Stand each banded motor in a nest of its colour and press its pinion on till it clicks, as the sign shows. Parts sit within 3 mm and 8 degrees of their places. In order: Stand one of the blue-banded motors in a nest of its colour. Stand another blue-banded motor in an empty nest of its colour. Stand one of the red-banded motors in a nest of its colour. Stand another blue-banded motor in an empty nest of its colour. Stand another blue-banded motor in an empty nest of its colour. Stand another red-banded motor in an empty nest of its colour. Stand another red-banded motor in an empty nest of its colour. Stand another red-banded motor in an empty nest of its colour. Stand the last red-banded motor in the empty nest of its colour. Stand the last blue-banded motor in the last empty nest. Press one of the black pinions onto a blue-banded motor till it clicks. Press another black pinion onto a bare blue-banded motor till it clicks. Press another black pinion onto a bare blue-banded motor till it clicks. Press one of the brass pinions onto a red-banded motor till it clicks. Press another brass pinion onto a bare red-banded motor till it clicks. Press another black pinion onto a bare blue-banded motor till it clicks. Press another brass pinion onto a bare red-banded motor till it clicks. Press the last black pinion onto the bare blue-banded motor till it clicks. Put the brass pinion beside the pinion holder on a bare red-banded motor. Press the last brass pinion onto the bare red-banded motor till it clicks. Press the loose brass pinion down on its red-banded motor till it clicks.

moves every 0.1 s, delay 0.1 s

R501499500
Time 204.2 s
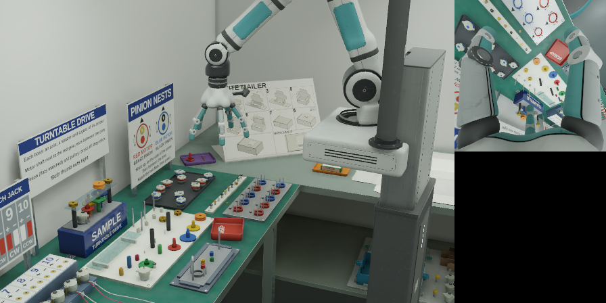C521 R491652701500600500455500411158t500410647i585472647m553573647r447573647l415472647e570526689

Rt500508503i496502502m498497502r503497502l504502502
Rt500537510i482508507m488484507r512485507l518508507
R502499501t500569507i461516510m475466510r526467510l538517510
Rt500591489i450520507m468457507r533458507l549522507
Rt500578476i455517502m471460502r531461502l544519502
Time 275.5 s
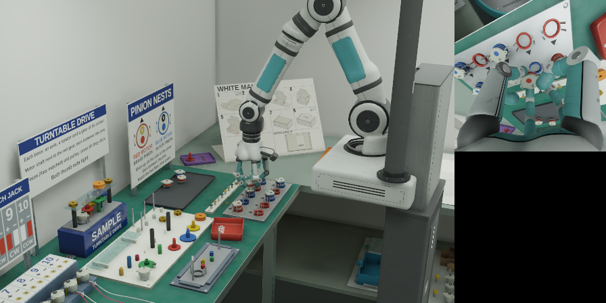C521 R522700711499600501402499521028t500479647i526492609m513518647r486518647l474492609e574550693

R520509489499514500500
R510511495500508500500
R504509499
R501505500
hold
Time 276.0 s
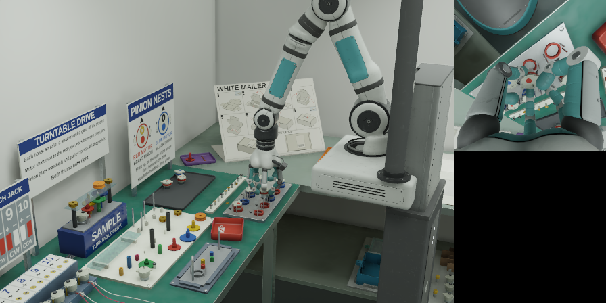C521 R529705707500600500407500538028t500479647i526492609m513518647r486518647l474492609e572551693

hold
hold
hold
R501505500
R501511500
R501515501
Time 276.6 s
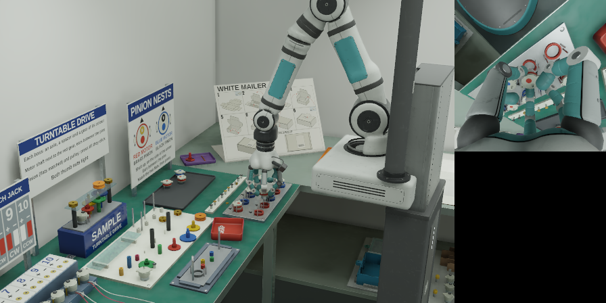C521 R529707706500600500407500537028t500479647i526492609m513518647r486518647l474492609e569552694

R501515501
R501512500
R501508500
hold
hold
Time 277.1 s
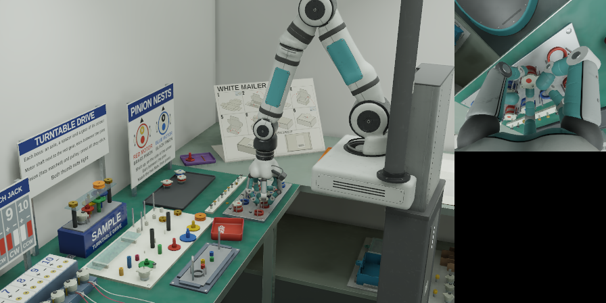C521 R529713706500600500407500537028t500479647i526492609m513518647r486518647l474492609e564555696

hold
Rt500490500m505506500r497504500
Rt500488498m504506499r495507500
Rt500490497m504506499r496506499
Rt500495500m503504500r497504500
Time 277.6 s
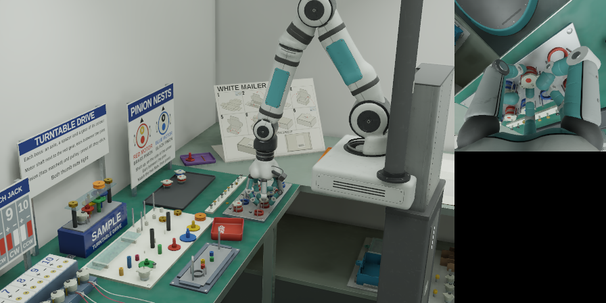C521 R529713707500600500407500537041t500470646i526492609m516522646r483522646l474492609e564555696

Rt500501501m501501501r500501500
Rt500503502r501499501
Rm499499500
hold
Rt500501500
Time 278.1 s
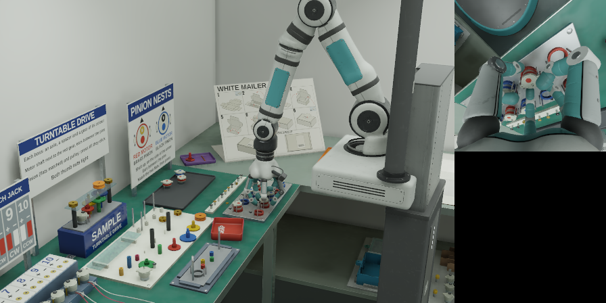C521 R529713707500600500407500537042t500471647i526492609m517524646r483523647l474492609e564555696

hold
hold
R501493501
R500485501
R494476504500504500500
R485473508499508500500
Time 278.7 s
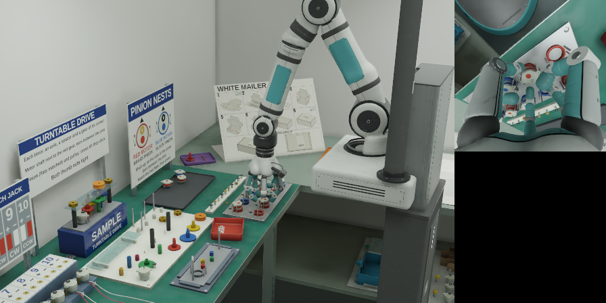C521 R528708707500600500408500539042t500471647i526492609m517524646r483523647l474492609e569553694

R471480516499512501500
R458490522499516501500
R451497525500518500500
R449499526500519501500
R450499526500519501500
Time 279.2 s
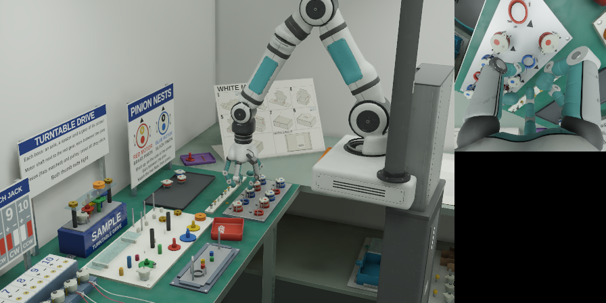C521 R506702718499600499423500564042t500471647i526492609m517524646r483523647l474492609e562557698

R451499526500519501500
R451499526500519502500
R450499526500519502500
R450499526500518502500
R450499526500518502500
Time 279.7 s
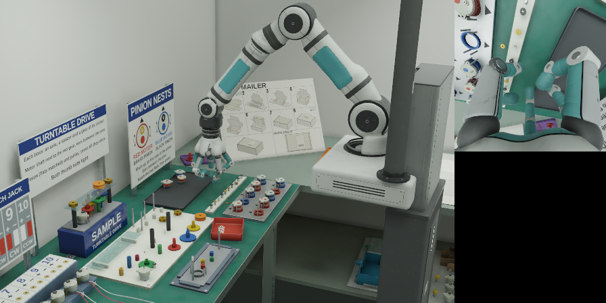C521 R478702731498600499450499587042t500471647i526492609m517524646r483523647l474492609e548569705

R451499525500519502500
R451499525501519501500
R452499524501519501500
R456500523501518502500
R465504518500516502500
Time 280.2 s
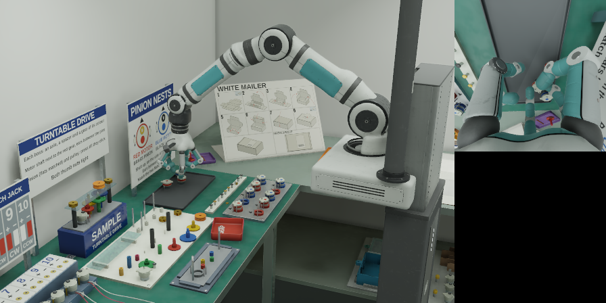C521 R452703744496600501483498598042t500471647i526492609m517524646r483523647l474492609e535587711

R476509513500513502500
R488511507501508501500
R496509503501503501500
R500505500
hold
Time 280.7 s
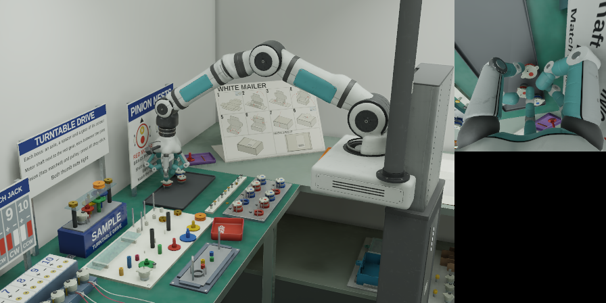C521 R445708747496600502496498600042t500471647i526492609m517524646r483523647l474492609e531596712

hold
hold
hold
R501507500
R502514500
R502516500
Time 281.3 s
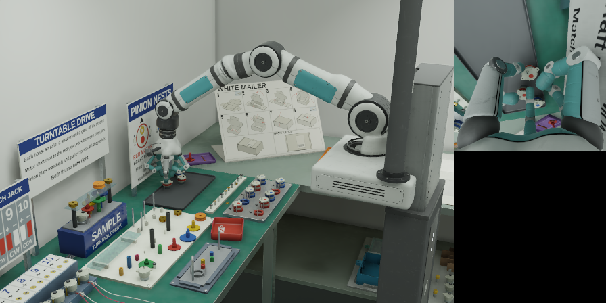C521 R445711747495600502496498600042t500471647i526492609m517524646r483523647l474492609e530597713

R501513500
R501507500
hold
hold
Rt500509500m496494500r504495500
R501499501
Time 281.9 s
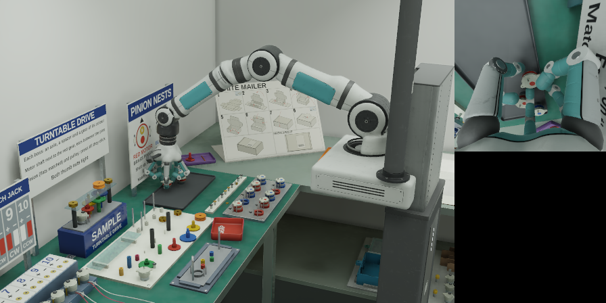C521 R445714747495600502496498600041t500471647i526492609m517524646r483523647l474492609e529599713

Rt500507500
hold
Rt500503499r502498499
Rt500504499m498497500r503497498
Rt500505498m497496499
Rm497495499r504496497
Rt500506497m496495498
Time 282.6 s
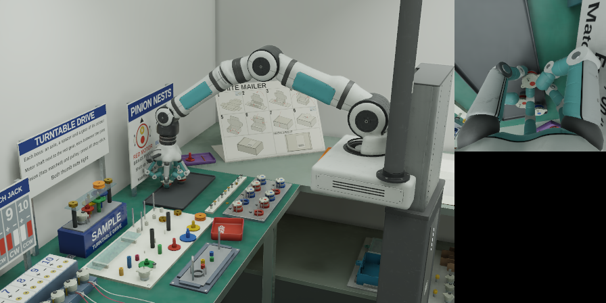C521 R445714747495600502496498600029t500479647i526492609m514519647r487519647l474492609e529600713

Rt500506496m496494497r504495497
hold
hold
R501492500
R501485500
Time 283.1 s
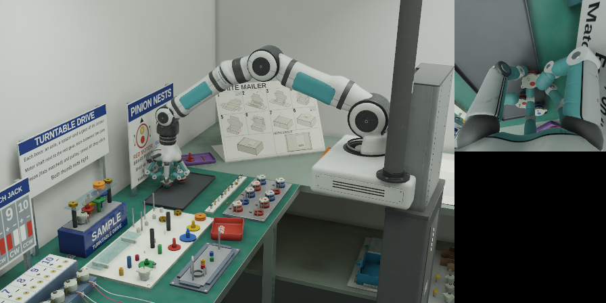C521 R445714747495600502496498600028t500479646i526492609m513518647r487518646l474492609e530599713

R502476500500498500500
R504471498500494500500
R510473494500487500500
R517480490500480500500
R522488486499473500500
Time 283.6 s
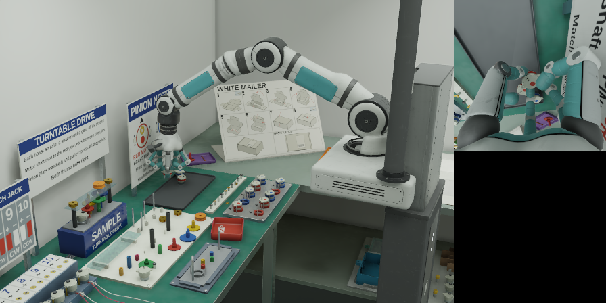C521 R447702745495600502482497598028t500479646i526492609m513518647r487518646l474492609e534588711

R523494484499467500500
R524497484500464500500
R524498484500462500500
R525499484500461499500
R525499485500461499500
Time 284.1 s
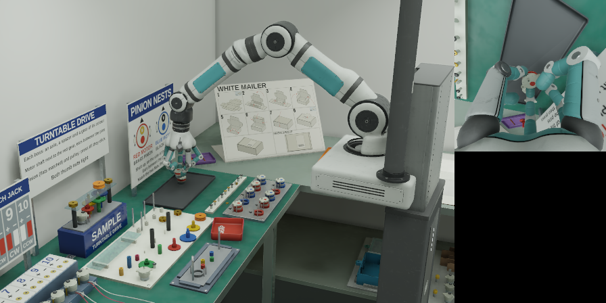C521 R459700737495600498427497569028t500479646i526492609m513518647r487518646l474492609e541578708

R524499484500462500500
R524499484500462500500
R524499484500461500500
R524499484500461500500
R524499484500461499500
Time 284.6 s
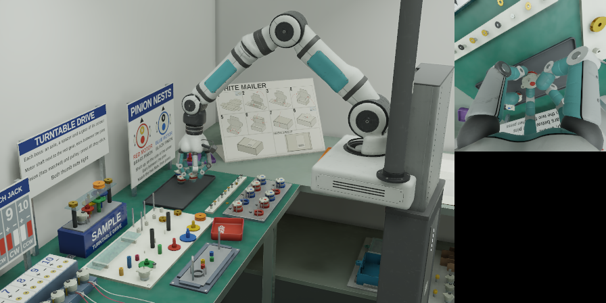C521 R472700728497600496400497504028t500479646i526492609m513518647r487518646l474492609e547570704

R524499484500461499500
R524499484499461500500
R525499484499461500500
R525499484500461500500
R524499484500461500500
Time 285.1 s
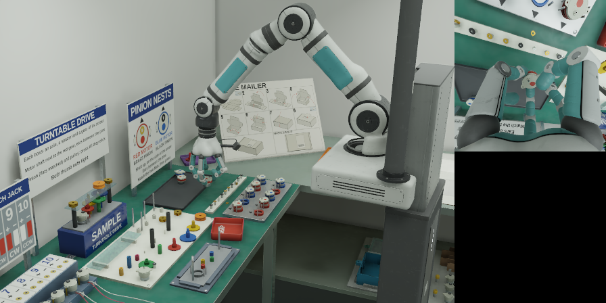C521 R485700720501600495422498437028t500479646i526492609m513518647r487518646l474492609e552564700

R524499483500461499500
R524499484500462499500
R524499484500462500500
R524499484500461500500
R525499483500461500500
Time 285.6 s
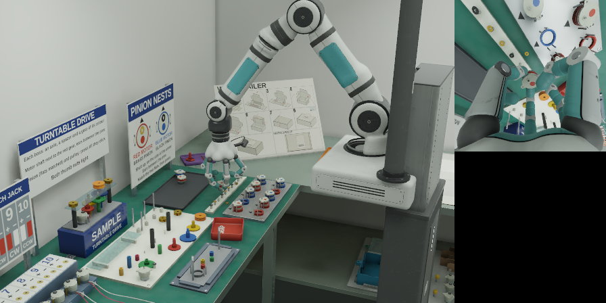C521 R497700711504600497483498402028t500479646i526492609m513518647r487518646l474492609e558559695

R524499484499461500500
R524499484499462500500
R524499484500462500500
R525499483500461500500
R524499483500461500500
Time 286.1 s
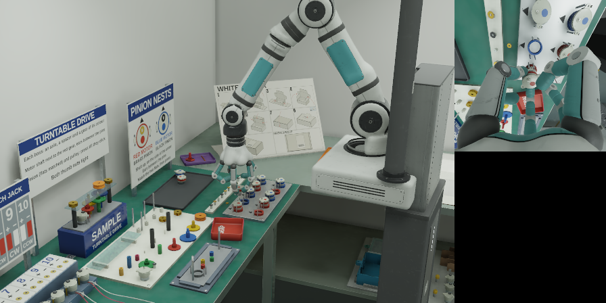C521 R510700702505600501552498414028t500479646i526492609m513518647r487518646l474492609e565554690

R524499484500464500500
R524500485500468500500
R523503485499475500500
R519507487499482500500
R511509493500490500500
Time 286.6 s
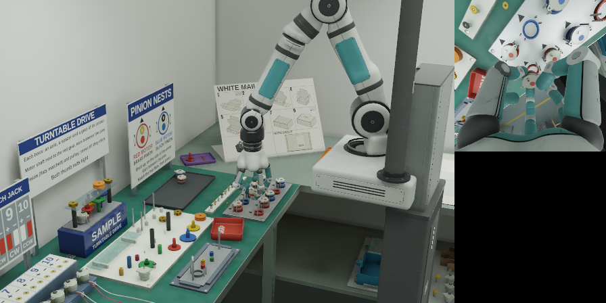C521 R522701694504600503590498457028t500479646i526492609m513518647r487518646l474492609e571551686

R505509498
R502506500
R501502501500500500500
hold
hold
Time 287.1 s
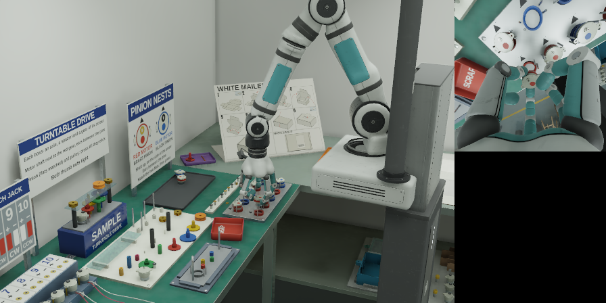C521 R524705693504600504593498462028t500479646i526492609m513518647r487518646l474492609e568552686

hold
R500504501
R500510501
R500515501
R501516501
R501513501
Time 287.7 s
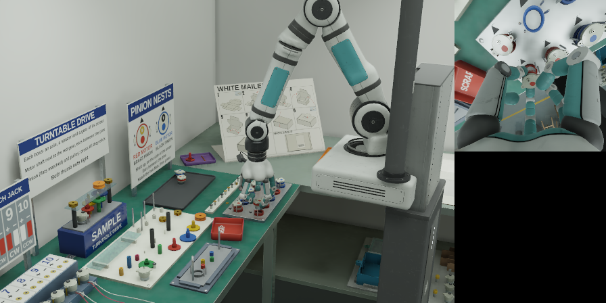C521 R523710693504600504593498462028t500479646i526492609m513518647r487518646l474492609e562555687

R501508500
R501503500
hold
hold
Rt500490500m504506500r495506499
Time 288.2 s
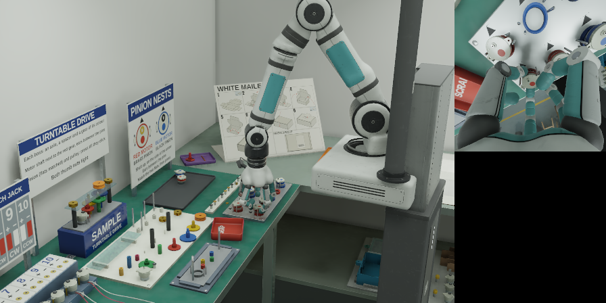C521 R523713693504600504593498462028t500479646i526492609m513518647r487518646l474492609e560556687

Rt500488499r496506499
Rt500489498m504506499r496506499
Rt500496500m502503500r497504501
Rt500502501m500501500r499501501
Rt500504502m500499500r500499501
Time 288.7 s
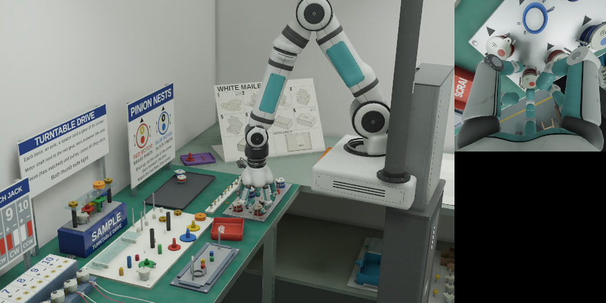C521 R523713693504600504593498462045t500468645i526492609m517524647r482524646l474492609e560556687

hold
hold
Rr501499500
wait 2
R501493500
R500485501500501500500
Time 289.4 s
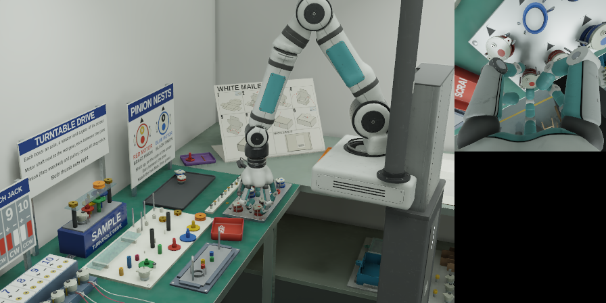C521 R523713693504600504593498462041t500471647i526492609m517523647r483523646l474492609e561556687

R496476506500506500500
R489473513500513500500
R480480521499523501500
R474491528499531501500
R471498531500535500500
